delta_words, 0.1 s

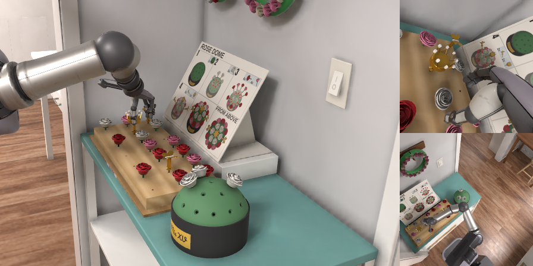R -168 533 1374, 0 100 -2, 53 2 85, 62, tips 12 1 105, 20 76 105, 5 76 105, -8 34 55. Base. Camera 1503, 1 39 92, 100 -3 0

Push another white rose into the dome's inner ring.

R left 1 down 20 away 4 tipaway 1 cw 1 close 1t500500500i500500500m500500500r500500500
